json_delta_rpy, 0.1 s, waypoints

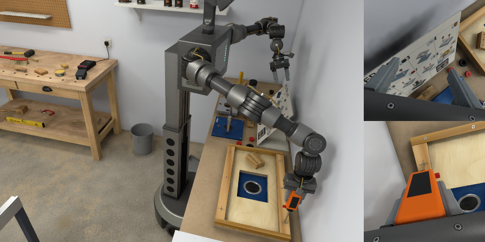R 624 -484 194, 0 1 -100, -98 -18 0, 42. L 453 259 371, 40 -31 -86, -62 -78 0, 80. Base. Camera 482 -1335 1064, -32 76 -56, 91 41 2

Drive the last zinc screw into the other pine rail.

{"right": {"position": {"x": 0.8, "y": -1.8, "z": -20.0}, "rotation": {"roll": 1.1, "pitch": 0.4, "yaw": -0.6}, "grip": 0.29}, "left": {"position": {"x": -0.2, "y": 0.0, "z": -0.1}, "rotation": {"roll": 0.0, "pitch": 0.2, "yaw": 0.3}}, "base": {"forward": 0.8, "left": 0.0, "turn_left": 0.0}}
